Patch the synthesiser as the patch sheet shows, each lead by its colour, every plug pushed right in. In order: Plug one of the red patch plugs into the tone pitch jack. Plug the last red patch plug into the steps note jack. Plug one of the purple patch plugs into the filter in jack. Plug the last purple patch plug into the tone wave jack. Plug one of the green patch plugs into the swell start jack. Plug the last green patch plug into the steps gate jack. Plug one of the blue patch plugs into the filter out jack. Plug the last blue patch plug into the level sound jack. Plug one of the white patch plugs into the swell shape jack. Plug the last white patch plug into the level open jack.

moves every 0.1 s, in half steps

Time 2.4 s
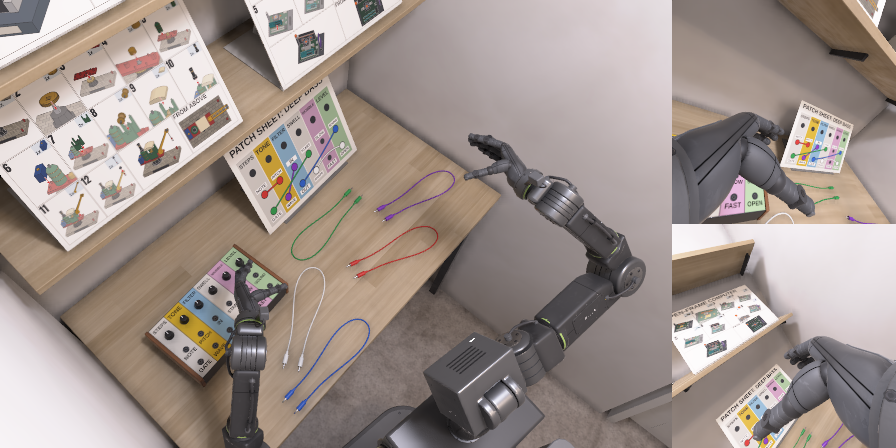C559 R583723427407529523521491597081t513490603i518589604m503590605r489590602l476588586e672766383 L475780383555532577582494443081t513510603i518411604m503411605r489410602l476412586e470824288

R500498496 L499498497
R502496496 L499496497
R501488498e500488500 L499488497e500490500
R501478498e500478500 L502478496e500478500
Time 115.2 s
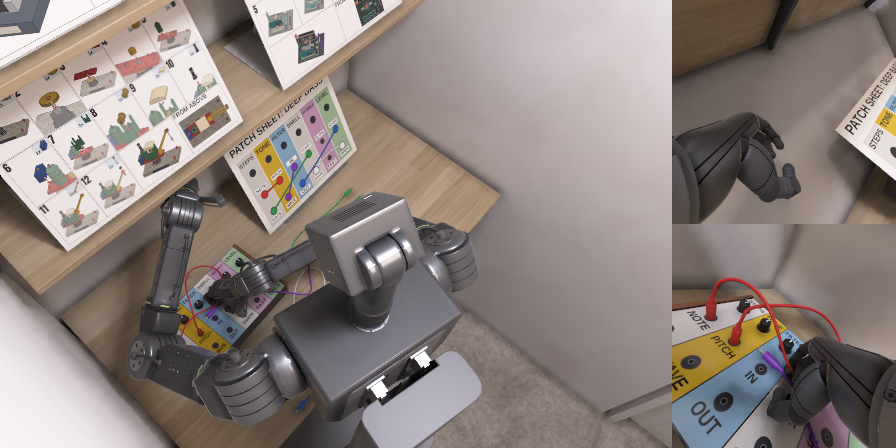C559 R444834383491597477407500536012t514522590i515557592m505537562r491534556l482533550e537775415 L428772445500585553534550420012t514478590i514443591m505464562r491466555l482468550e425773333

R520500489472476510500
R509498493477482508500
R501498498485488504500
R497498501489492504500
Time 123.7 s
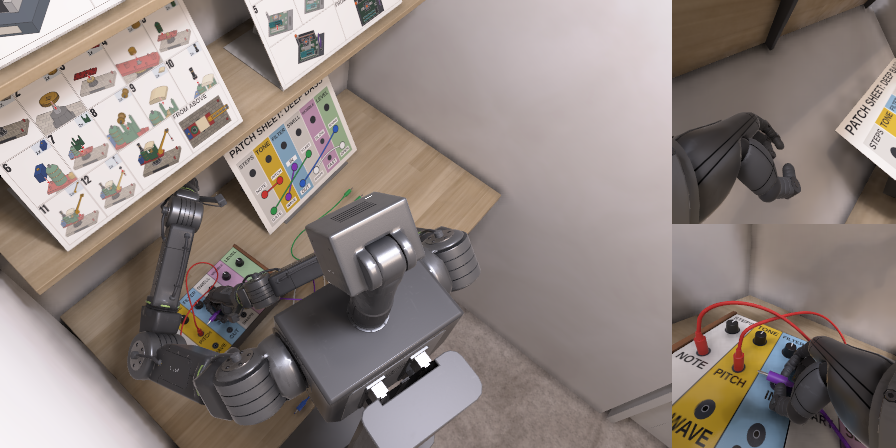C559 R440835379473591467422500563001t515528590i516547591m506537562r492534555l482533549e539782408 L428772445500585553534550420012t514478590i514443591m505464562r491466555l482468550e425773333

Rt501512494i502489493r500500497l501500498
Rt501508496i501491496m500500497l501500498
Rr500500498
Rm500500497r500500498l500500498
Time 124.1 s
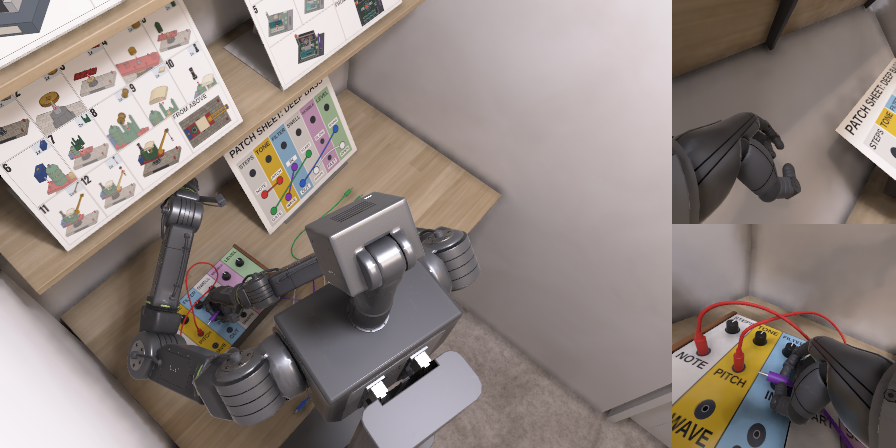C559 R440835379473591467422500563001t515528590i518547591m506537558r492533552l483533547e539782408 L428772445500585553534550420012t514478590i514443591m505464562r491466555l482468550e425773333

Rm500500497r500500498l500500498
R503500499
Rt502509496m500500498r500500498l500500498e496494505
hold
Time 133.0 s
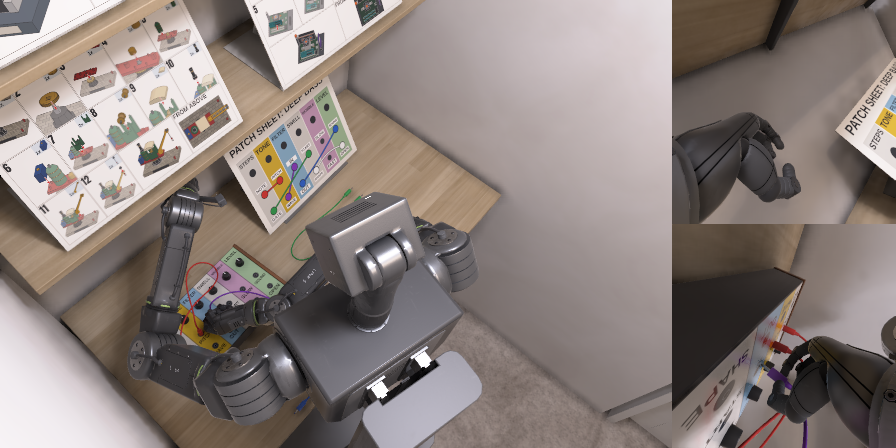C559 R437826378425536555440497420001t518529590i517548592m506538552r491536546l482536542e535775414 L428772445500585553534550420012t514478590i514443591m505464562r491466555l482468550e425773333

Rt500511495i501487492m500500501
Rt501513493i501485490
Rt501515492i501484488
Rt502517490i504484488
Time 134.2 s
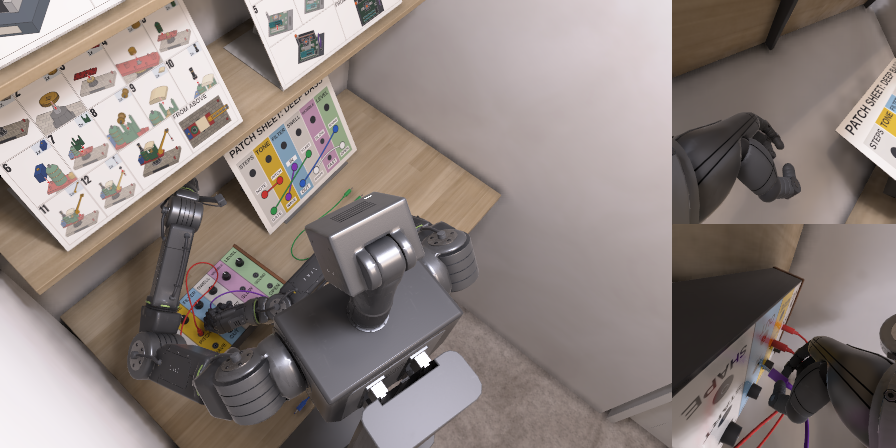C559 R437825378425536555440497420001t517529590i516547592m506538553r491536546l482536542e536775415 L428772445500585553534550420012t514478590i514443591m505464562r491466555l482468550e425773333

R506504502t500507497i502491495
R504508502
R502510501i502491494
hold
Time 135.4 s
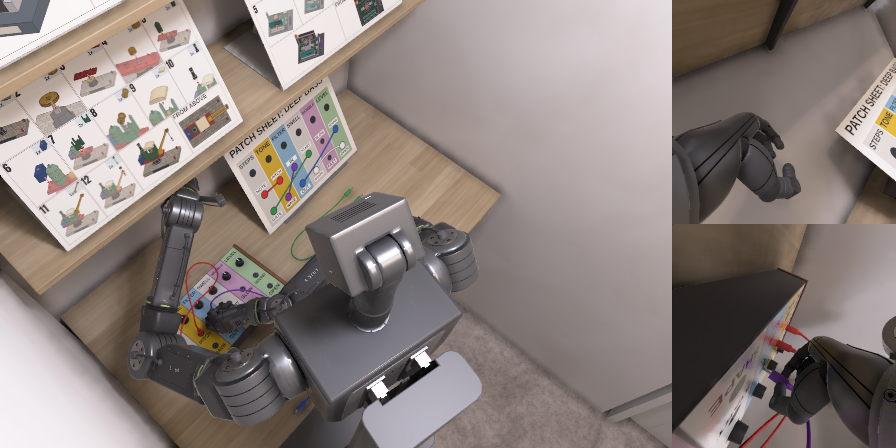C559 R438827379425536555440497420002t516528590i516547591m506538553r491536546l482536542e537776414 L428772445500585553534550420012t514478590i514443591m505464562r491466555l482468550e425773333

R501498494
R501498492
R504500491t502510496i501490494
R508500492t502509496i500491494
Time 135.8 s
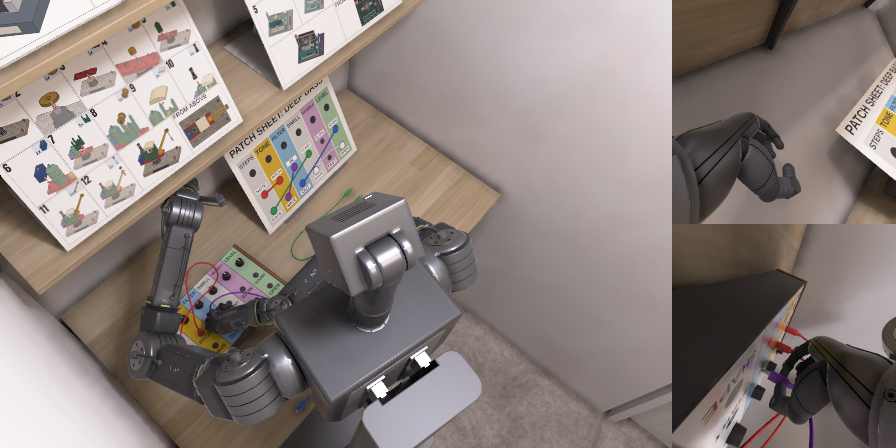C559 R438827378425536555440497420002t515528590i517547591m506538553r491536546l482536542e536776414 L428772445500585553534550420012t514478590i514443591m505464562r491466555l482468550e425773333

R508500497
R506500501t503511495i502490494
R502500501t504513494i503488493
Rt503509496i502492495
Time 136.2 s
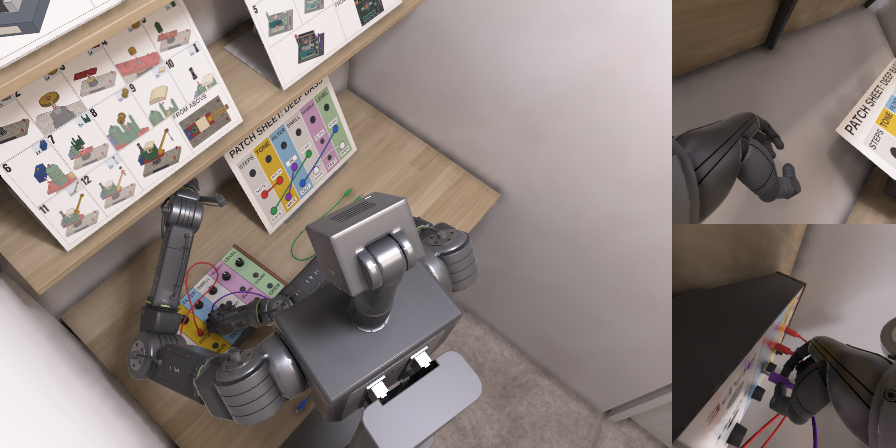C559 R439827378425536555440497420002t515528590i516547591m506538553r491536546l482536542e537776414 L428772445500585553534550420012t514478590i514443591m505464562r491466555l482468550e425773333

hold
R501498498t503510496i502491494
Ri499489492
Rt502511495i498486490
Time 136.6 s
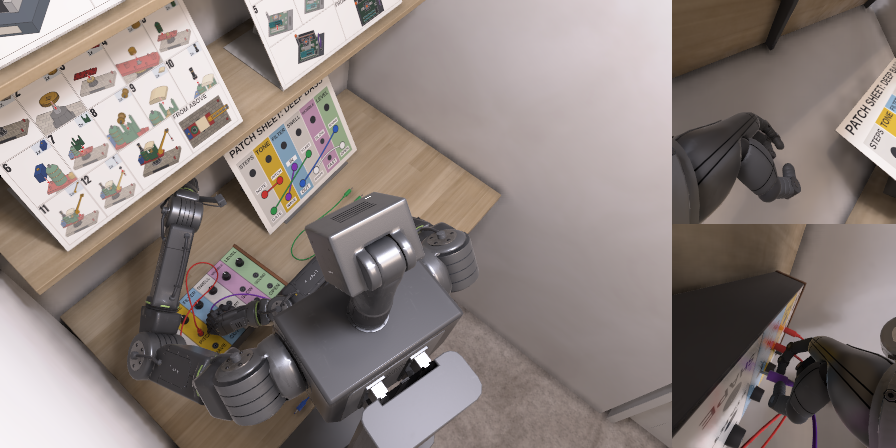C559 R438827377425536555440497420002t517528590i522548592m506538553r491536546l482536542e537776414 L427772445500585553534550420012t514478590i514443591m505464562r491466555l482468550e425773333

Rt502513494i497484488
Rt503509496i500489493m500500499
Rt503509496i501492495
hold
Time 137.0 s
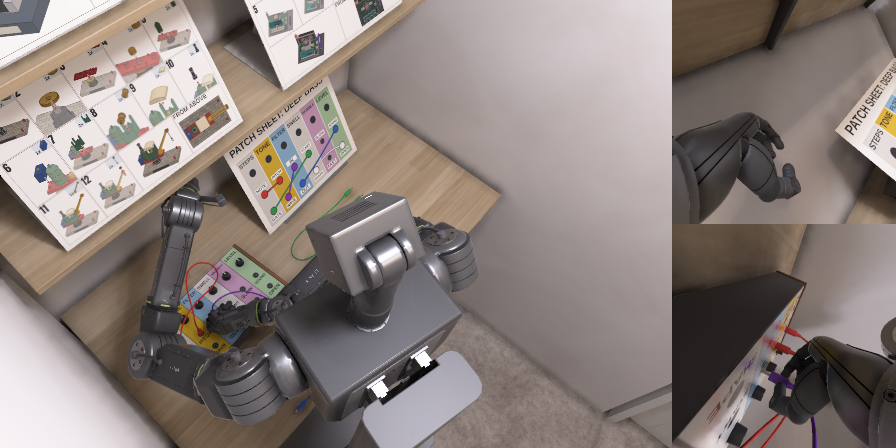C559 R438827378425536555440497420002t516528590i516546591m506538552r491536546l482536542e537776414 L428772445500585553534550420012t514478590i514443591m505464562r491466555l482468550e425773333

Rt503510496i502491495
R500500500t502509496i501492495
R502502501t502511495i502490494m500500501
R502504501t503513493i503489492
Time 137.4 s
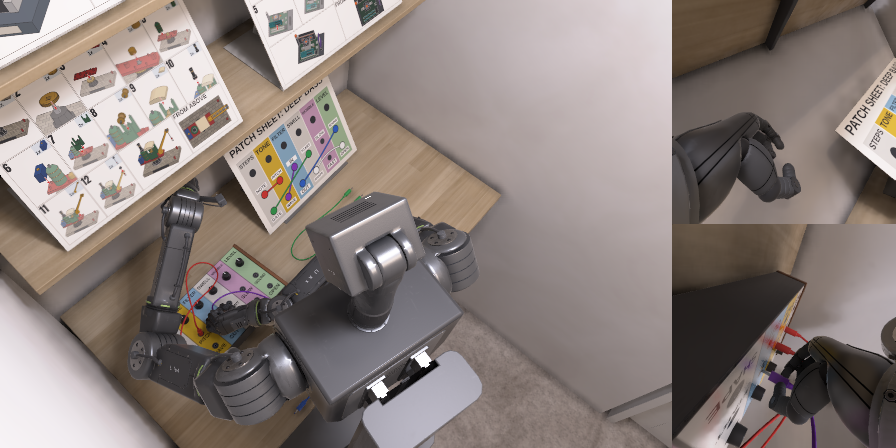C559 R438827378425536555440497420002t516528590i515546591m506538552r491536546l482536542e537776414 L428772445500585553534550420012t514478590i514443591m505464562r491466555l482468550e425773333

R503506503t503515493i503487491
R503508503t503513494i502488492
R502510505t503515493i503487491
R504512506t503517491i503485489e501500498
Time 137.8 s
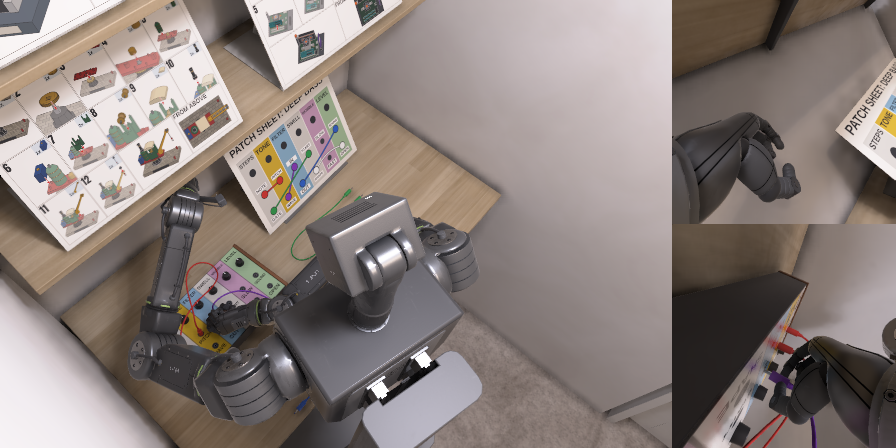C559 R438828378425536555440497420001t515528590i516547592m506538553r491536546l482536542e537776414 L428772445500585553534550420012t514478590i514443591m505464562r491466555l482468550e425773333

R504516506t503518490i503483487e499502497
R504516506t504519489i504482486
R503518503t504518490
R503522503
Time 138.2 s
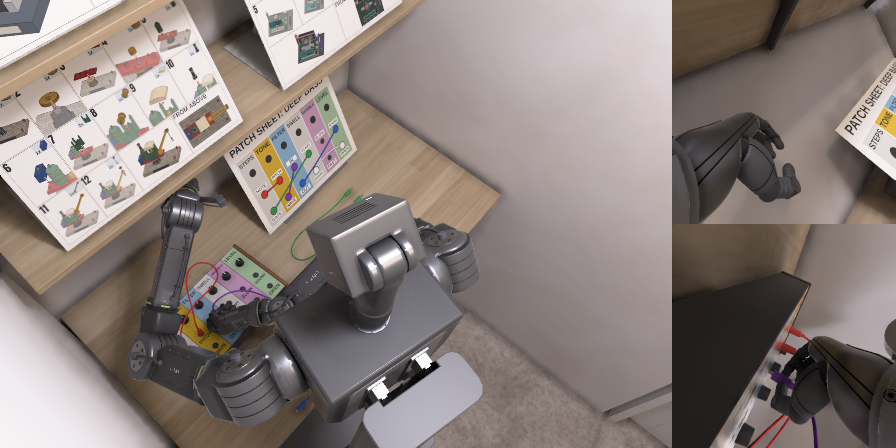C559 R438829379425536555440497420001t514529589i515547592m506538553r491536546l482536542e537777413 L428772445500585553534550420012t514478590i514443591m505464562r491466555l482468550e425773333

R503524503t503518489
R502524505
R504522506
hold
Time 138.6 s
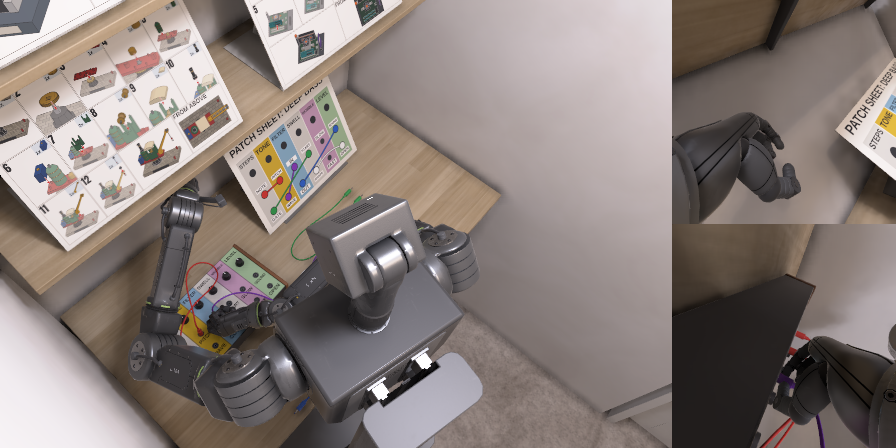C559 R438831378425536555440497420000t512530589i515548591m506538553r491536546l482536542e537778412 L428772445500585553534550420012t514478590i514443591m505464562r491466555l482468550e425773333

R504512506500500500500
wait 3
R502508505t504512494i503485491
R502506505t501504498i501495498
R501502503t500499500i500500501
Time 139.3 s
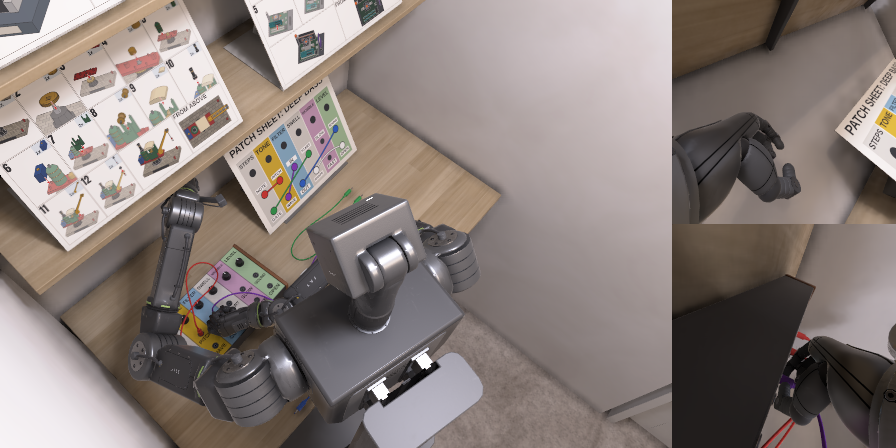C559 R439831378425536555440496420000t511530589i515548592m506538553r491536546l482536542e537778412 L428772445500585553534550420012t514478590i514443591m505464562r491466555l482468550e425773333

R500498500t500498500i500501500
R500494500t501497500i500501499
R501490498t501497500i500501499
R502492496t500493502i499506499m500499502r500500501l500499501
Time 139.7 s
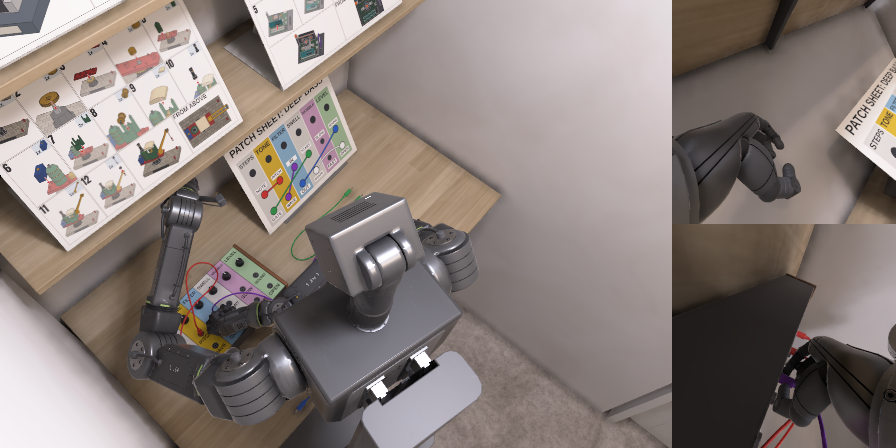C559 R438831378425536555440497420004t512528588i515551592m506538553r491536546l482536542e537778412 L427772445500585553534550420012t514478590i514443591m505464562r491466555l482468550e425773333

R505492493t501494502i499507500m500499505r500499503l501498503
R508494492t502496502r500498506l500499503
R513494490i500502500m500500505r500499504l501499505
R519490486t502500500m500500505l500499504
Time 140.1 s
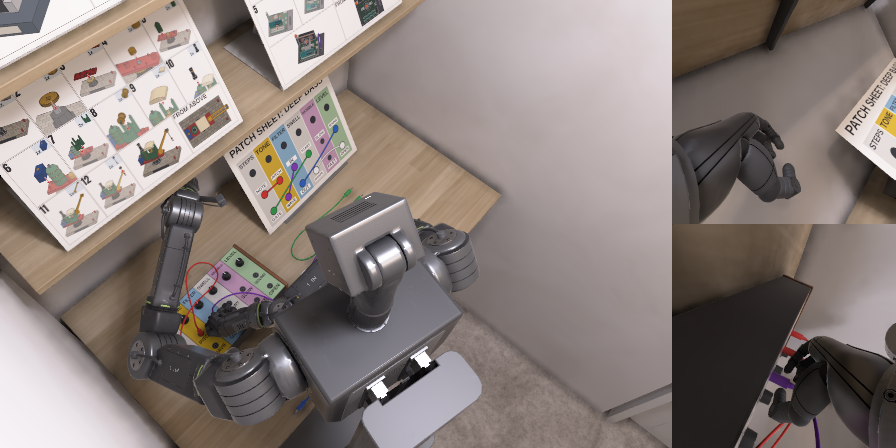C559 R439830377425536555440497420012t513522590i514558592m506537558r491534551l482534545e538778412 L428772445500585553534550420012t514478590i514443591m505464562r491466555l482468550e425773333

R526484481t501500500i500499500r500500502l500500503
R534464476l500500501e510488517
R539442471l500500501e511480526
R541418470r500500502l500500501e509470534
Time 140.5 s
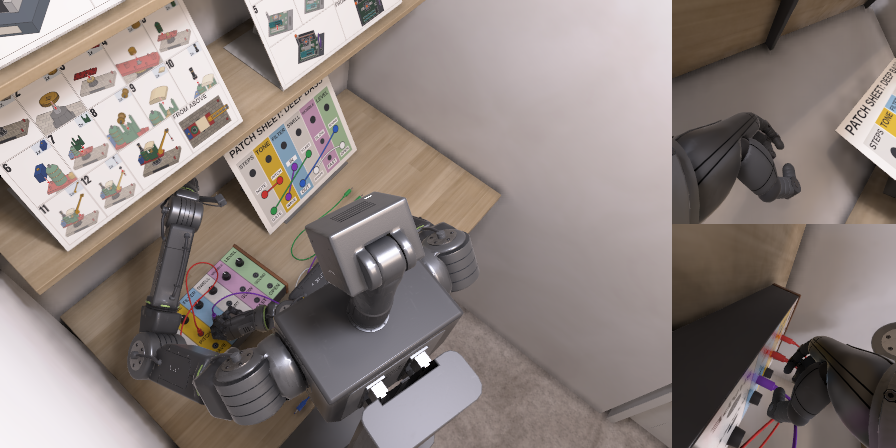C559 R444825374425536555440497420012t514522590i514557592m506537562r491534553l482533548e539776415 L428772445500585553534550420012t514478590i514443591m505464562r491466555l482468550e425773333

R541404470e507466535
R537410475e504470532
R528430480l501500501e501476522
R518456488r500499501
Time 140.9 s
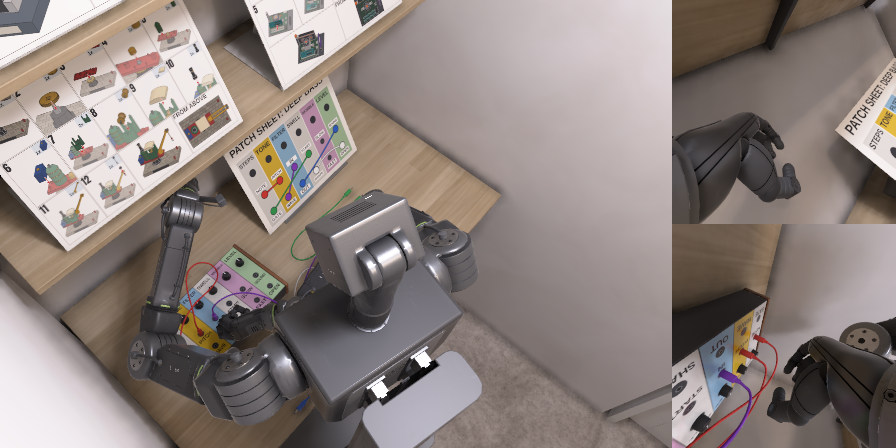C559 R450811370425536555440497420012t514522590i514557592m506537562r491534555l482533549e540772420 L428772445500585553534550420012t514478590i514443591m505464562r491466555l482468550e425773333

R509478493
hold
hold
hold
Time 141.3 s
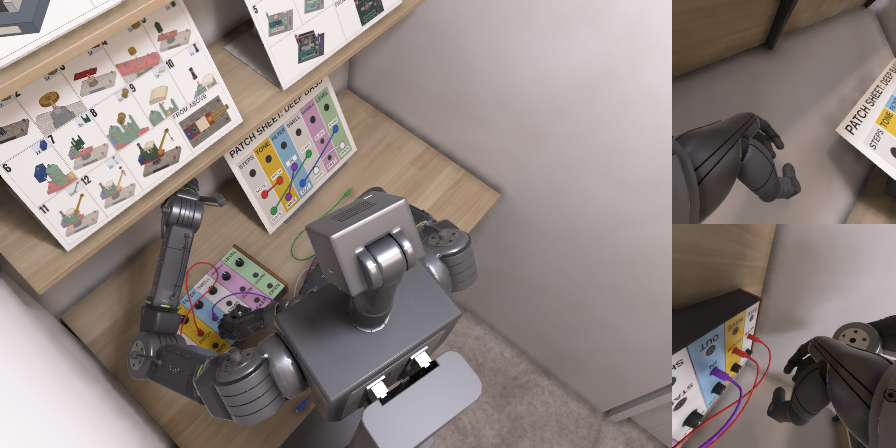C559 R451809369425536555440497420012t514522590i514557592m506537562r491533556l482533550e540771421 L428772445500585553534550420012t514478590i514443591m505464562r491466555l482468550e425773333

B499497499
B497490495
B495479489
B492467483
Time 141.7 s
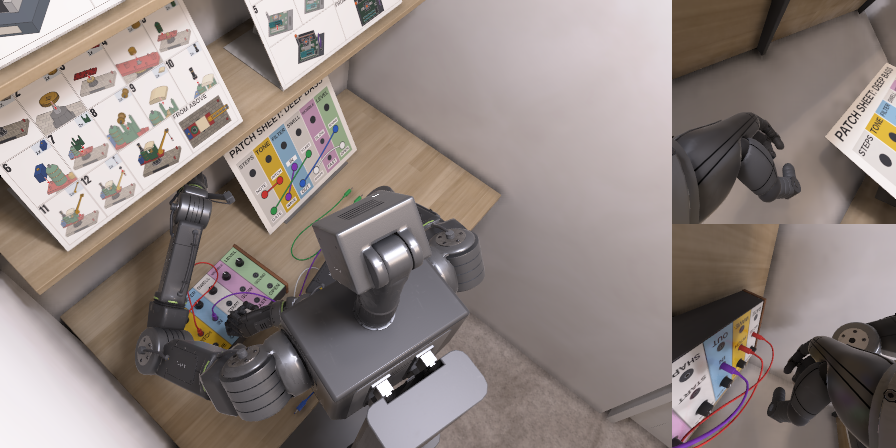C559 R457809372426536557438497422012t514522590i514557592m506537562r491533556l482533550e546771422 L435772449501585553532550419012t514478590i514443591m505464562r491466555l482468550e430773337

B489457478
B487449474
B485443471
B484439469
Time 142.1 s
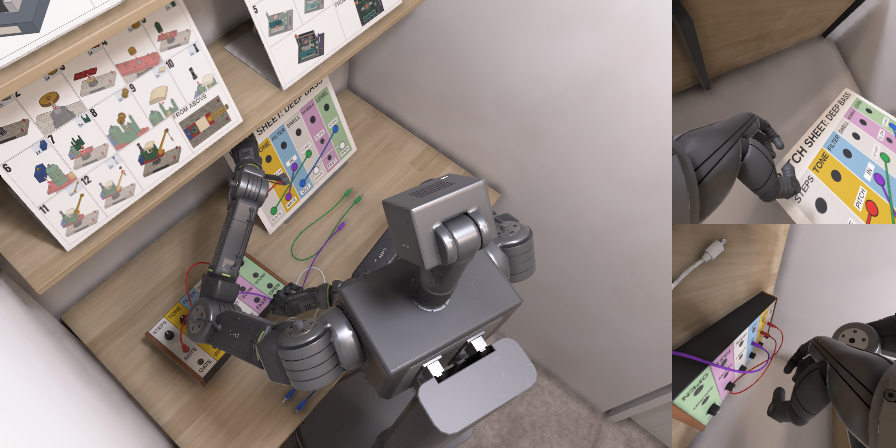C559 R481809384430536562433497426012t514522590i514557592m506537562r491533556l482533550e575771428 L465772462504585553526550417012t514478590i514443591m505464562r491466555l482468550e452773351

B483437468
B483437468
B484439469
B485443471
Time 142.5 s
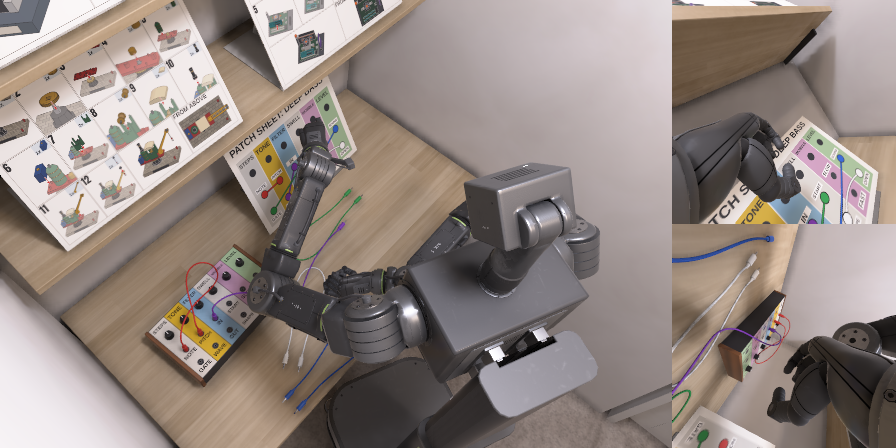C559 R517808398437536569425496433012t514522590i514557592m506537562r491533556l482533550e611771431 L510772478510585552517550415012t514478590i514443591m505464562r491466555l482468550e481773367

B486448473
B489456477
B492466483
B494477488
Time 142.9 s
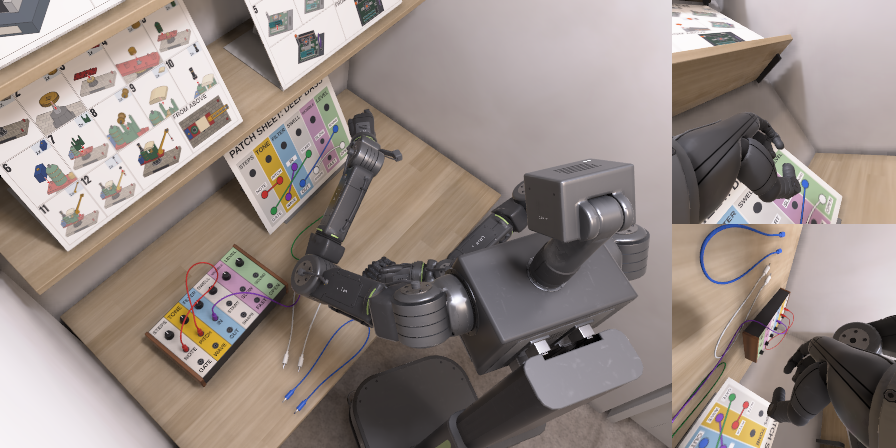C559 R539808405441536572422496438012t514522590i514557592m506537562r491533556l482533550e637771432 L536772484513585551512550414012t514478590i514443591m505464562r491466555l482468550e504773377

B497488494
hold
hold
hold
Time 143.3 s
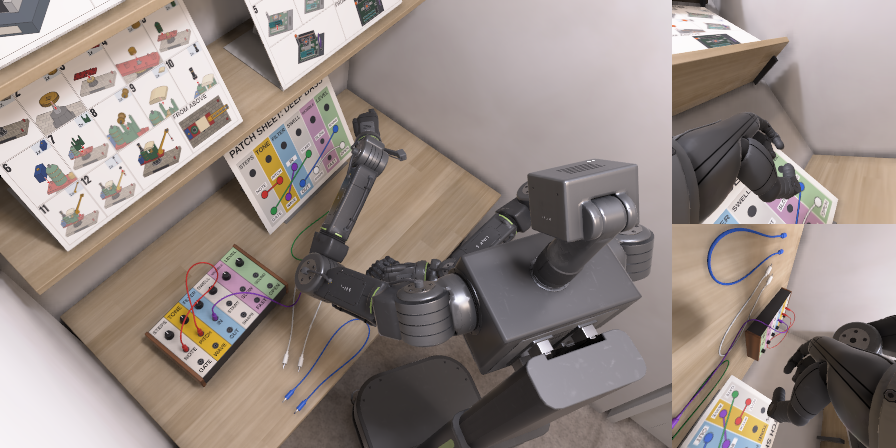C559 R541809406442536573421497439012t514522590i514557592m506537562r491533556l482533550e641771432 L538772485514585551512550414012t514478590i514443591m505464562r491466555l482468550e507773378

hold
hold
hold
hold
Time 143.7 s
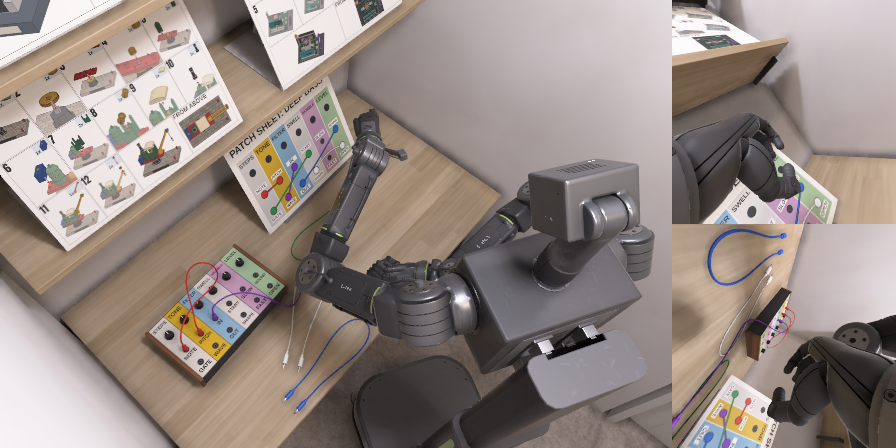C559 R541808406442536573421497439012t514522590i514557592m506537562r491533556l482533550e641771432 L539772485513585551511550414012t514478590i514443591m505464562r491466555l482468550e507773378

hold
L498496495493504497500
L497494492486508492500
L491492485470514483500
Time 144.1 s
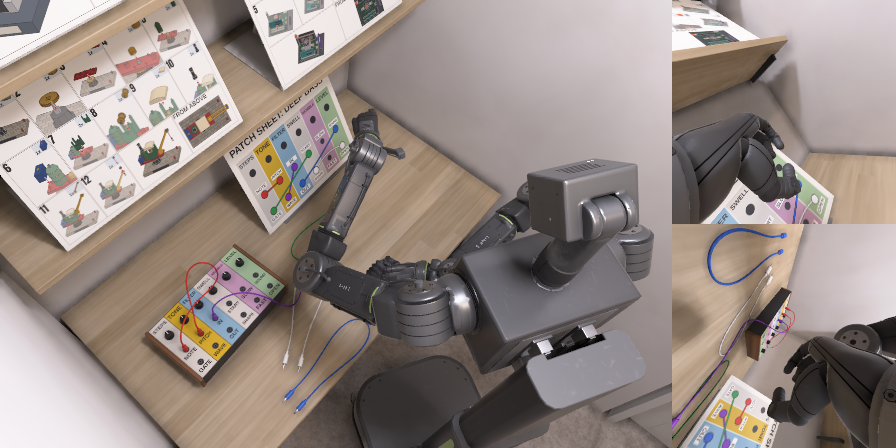C559 R541809406442536573421497439012t514522590i514557592m506537562r491533556l482533550e641771432 L539772484517587546510545411012t514478590i514443591m505464562r491466555l482468550e506772378

L486490481457520477500
L481486474447524471500
L479484467442524468500
L478492449445514472500e473452512
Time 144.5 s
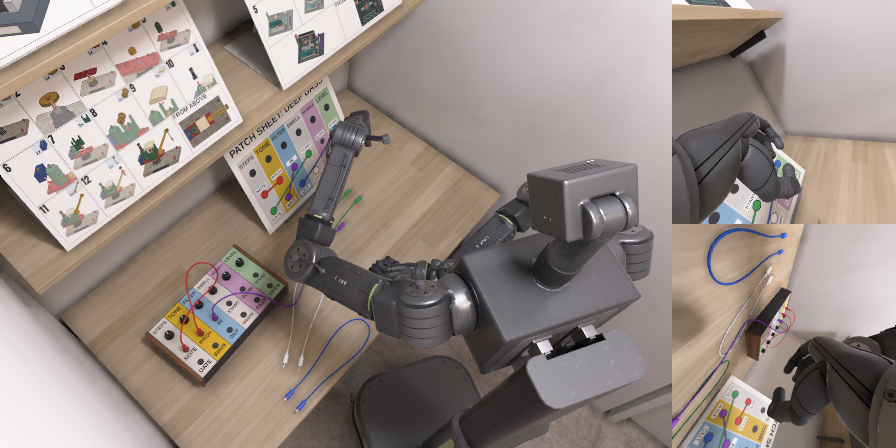C559 R541809406442536573421497439012t514522590i514557592m506537562r491533556l482533550e641771432 L536771480535592517504517402012t514478590i514443591m505464562r491466555l482468550e501763382

L479506432452502480500e460458487
L476526409465484491500e438466447
L475544391476470501500e433482417
L473558384482458506500e441496403
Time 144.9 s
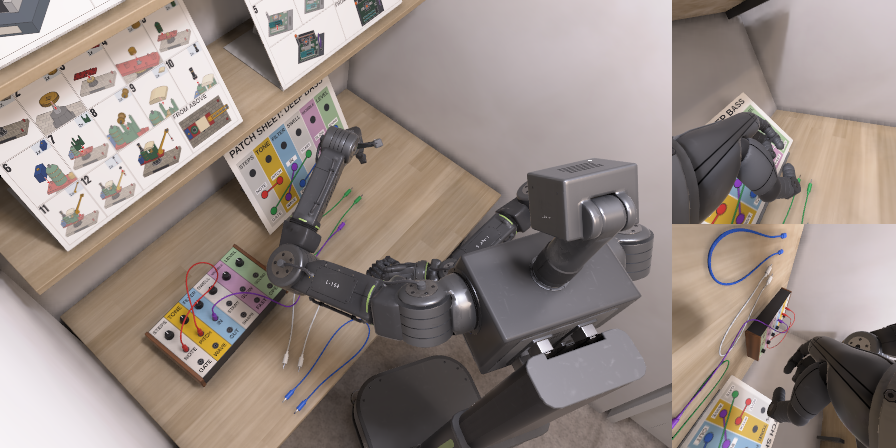C559 R541809406442536573421497439012t514522590i514557592m506537562r491533556l482533550e641771432 L532775465540592503514497401012t514478590i514443591m505464562r491466555l482468550e493758375

L476562389487448505500e450494404
L478560410490440502500e465500420
L479560432493436497500e481510437
L483570454497438492500
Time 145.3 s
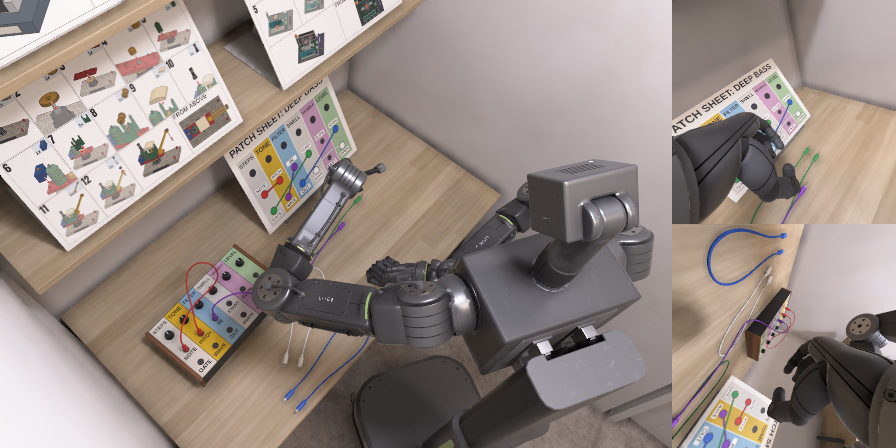C559 R541809405442536573421497439012t514522590i514557592m506537562r491533556l482533550e641771432 L528784452537592510542493409012t514478590i514443591m505464562r491466555l482468550e486758361

L484586467501442492500
L485610474506450496500
L488628477511458500500
L489640480512464503500
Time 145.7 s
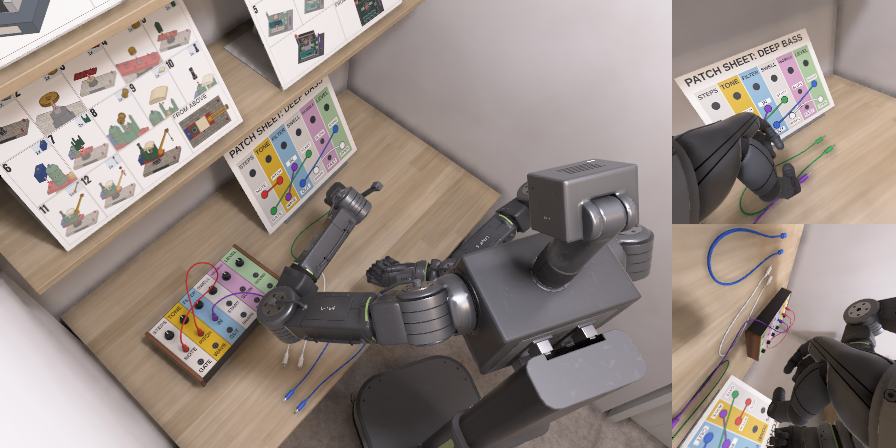C559 R541809406442536573421497439012t514522590i514557592m506537562r491533556l482533550e641771432 L525800448535591523566493426012t514478590i514443591m505464562r491466555l482468550e489766353

L488646482514468504500
L488642486514472504500
L487634490513478501500
L486616496513486499500
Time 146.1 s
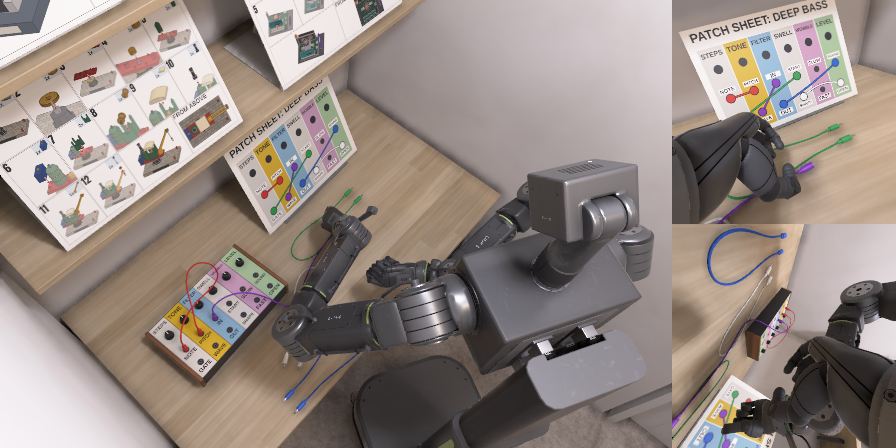C559 R541809405442536573421497439012t514522590i514557592m506537562r491533556l482533550e641771432 L522826446530589535579498438012t514478590i514443591m505464562r491466555l482468550e496776347

L487598501512492497500
L489572504511496496500
L492550503509498495500
L495526502
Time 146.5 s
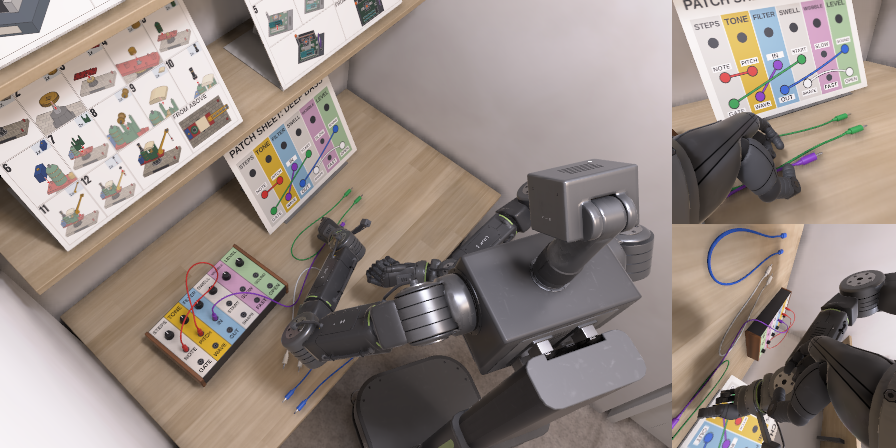C559 R541809406442536573421497439012t514522590i514557592m506537562r491533556l482533550e641771432 L520838447531586541580500440012t514478590i514443591m505464562r491466555l482468550e501781345

hold
hold
L503500499
hold
hold
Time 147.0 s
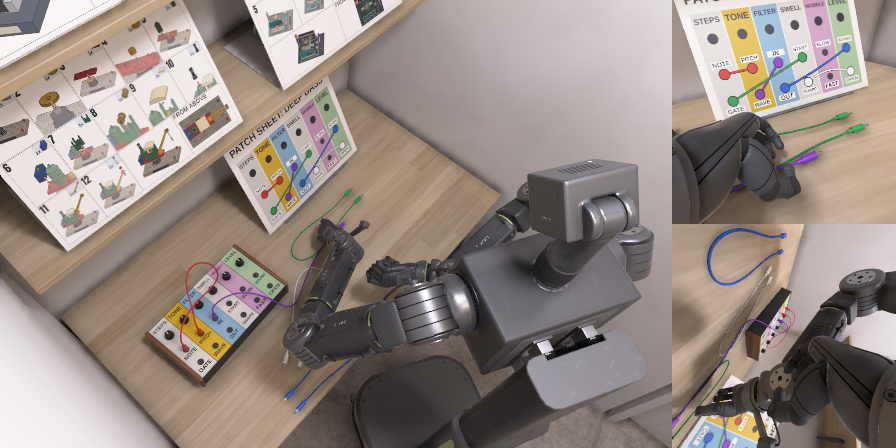C559 R541809405442536573421497439012t514522590i514557592m506537562r491533556l482533550e641771432 L519839447531585542580500440012t514478590i514443591m505464562r491466555l482468550e502782345

L505504509
L508512517
L513526532
L517536538e531518544
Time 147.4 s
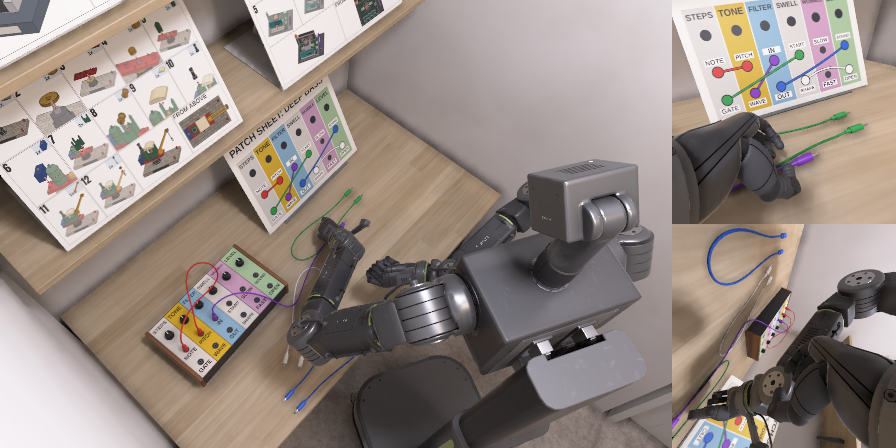C559 R541809405442536573421497439012t514522590i514557592m506537562r491533556l482533550e641771432 L520842450532585542580500440012t514478590i514443591m505464562r491466555l482468550e504783348

L515540535499498502500e533516540
L511538524e528514532
L506530511
L505520504
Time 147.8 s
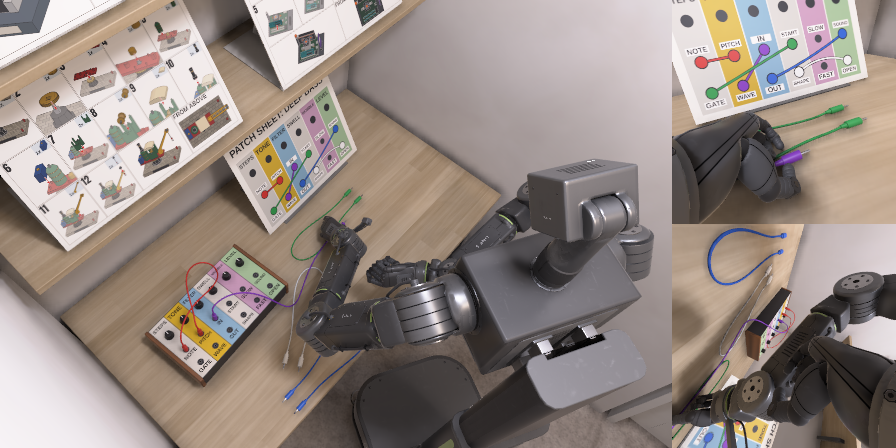C559 R541809406442536573421497439012t514522590i514557592m506537562r491533556l482533550e641771432 L522848455531586542581500441012t514478590i514443591m505464562r491466555l482468550e508786353

L503512499
hold
hold
hold
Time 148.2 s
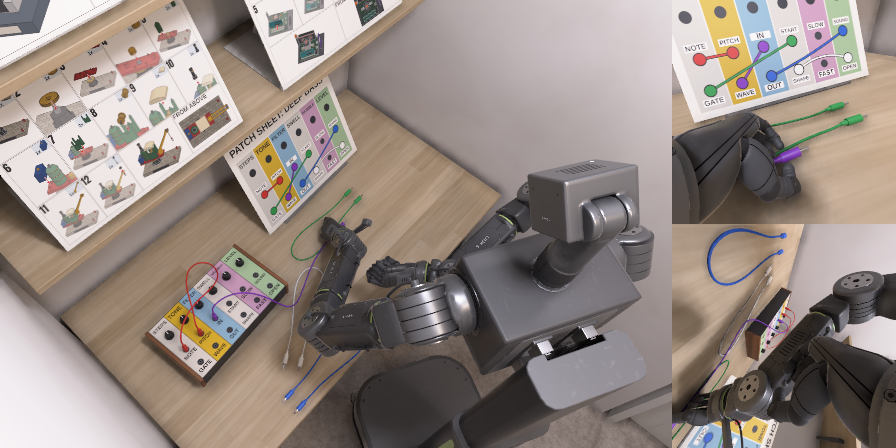C559 R541809405442536573421497439012t514522590i514557592m506537562r491533556l482533550e641771432 L522849455531586542581500441012t514478590i514443591m505464562r491466555l482468550e509786353

Lt500499501i500501501
Lt500496501i500504501
hold
L503500499t500496500i500505500
Li501505500
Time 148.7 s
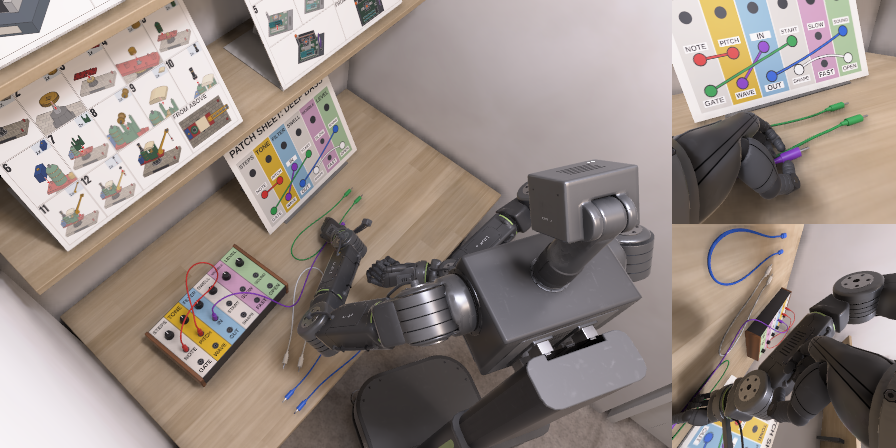C559 R541809405442536573421497439012t514522590i514557592m506537562r491533556l482533550e641771432 L522849455530586542581500441007t515474591i515447592m505464562r491466555l482468550e509786353

Lt500498500i501505500
Lt500498500i501505500
Lt499502500i500505500
Li500506500
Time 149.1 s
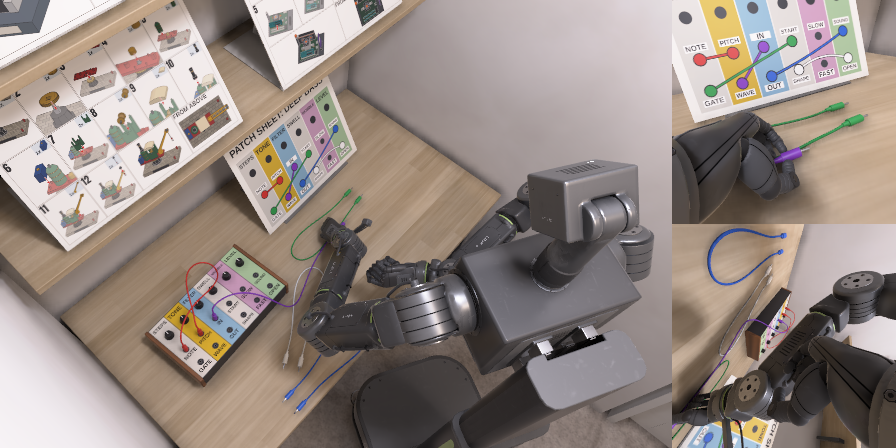C559 R541809405442536573421497439012t514522590i514557592m506537562r491533556l482533550e641771432 L522849455530586542581500441005t515474591i515451592m505464562r491466555l482468550e509786353

hold
Lt500501500i501506499
Li501506499
Li501506498
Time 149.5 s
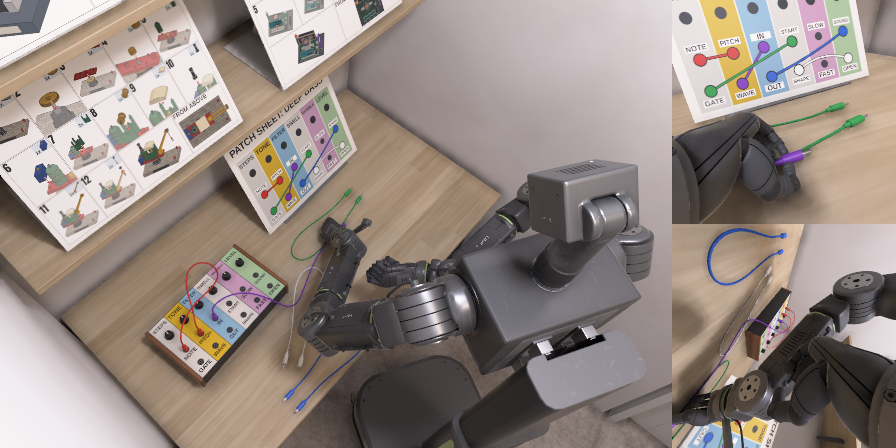C559 R541809405442536573421497439012t514522590i514557592m506537562r491533556l482533550e641771432 L522849455530586542581500441005t515477591i516455593m505464562r491466555l482468550e509786353

Li501504499
Lt500492497i501507495r500500499l500499500
Lt501484493i503514490m500500498r500500497l500499498
Lt502478488i505520483m500500497l501500498
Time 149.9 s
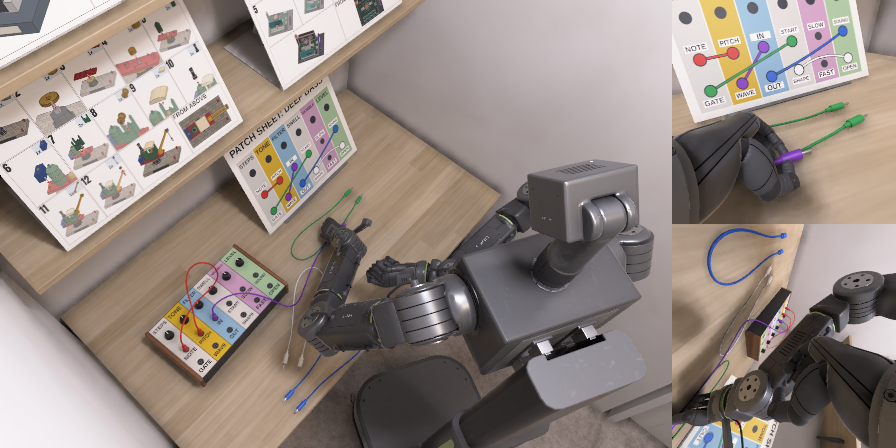C559 R541809406442536573421497439012t514522590i514557592m506537562r491533556l482533550e641771432 L522849455530586542581500441002t515474590i516455592m505464561r491466554l482467549e509786353

Ll501500498
L502500496t502480489m500500497r500500498l501499498
Lt502480489m500500497r500500498l501500498
Lr500500498l500500498
